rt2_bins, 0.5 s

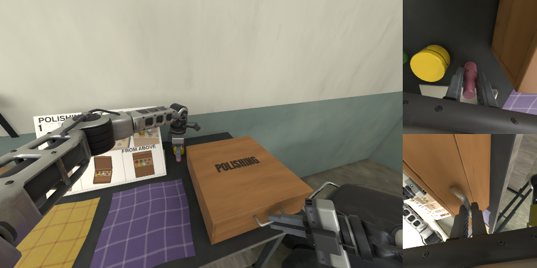R 352 -112 87, 24 84 -49, -52 -32 -79, 8. L 587 255 50, -3 8 -100, -93 -37 0, 22. Base. Head 15 30. Camera 127 23 452, 84 22 -50, 25 -97 0

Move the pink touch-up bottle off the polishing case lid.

0 128 128 128 128 128 128 255 103 122 154 128 129 172 255 128 128 128 128 128
